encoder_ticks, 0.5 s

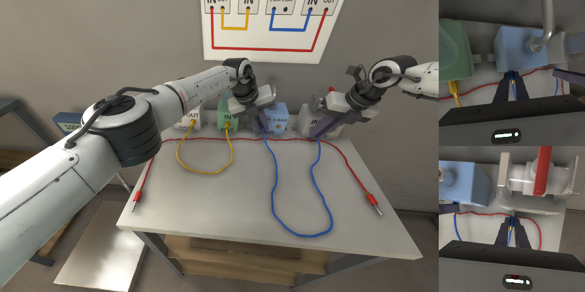R joints 105 52 -115 79 -78 60 -149, 601 -339 54, 29 13 -95, -10 -98 -17, 16. L joints 87 -16 -90 23 -78 61 -146, 637 -157 51, 21 -45 -87, -8 -90 44, 15. Torso joints 363. Base. Head 0 46. Camera 148 1 453, 70 0 -71, 0 -100 0
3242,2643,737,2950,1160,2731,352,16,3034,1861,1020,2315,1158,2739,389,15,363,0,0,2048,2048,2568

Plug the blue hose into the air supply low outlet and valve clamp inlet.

3239,2641,739,2943,1173,2743,342,0,3025,1815,1032,2213,1164,2725,330,0,363,0,0,2047,2049,2568
